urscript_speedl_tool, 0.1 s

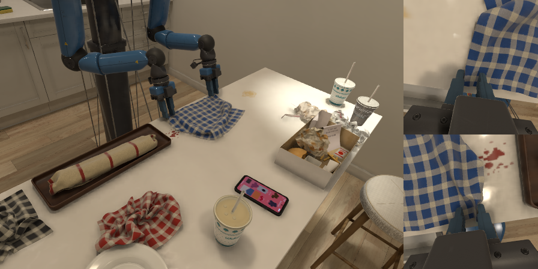R -81 615 887, 25 94 -23, -68 0 -73, 25. L 111 615 1090, 24 94 -24, -68 -1 -73, 25. Base. Camera 1560, 6 63 78, 100 -9 0

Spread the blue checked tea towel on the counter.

speedl(in_tool([0.037, 0.017, -0.075, 0.00, -0.04, -0.09]), a=5) # right
rq_move(147) # right
speedl(in_tool([0.030, -0.011, -0.077, 0.00, -0.03, 0.09]), a=5) # left
rq_move(147) # left
set_base([0.000, 0.000, 0.00])
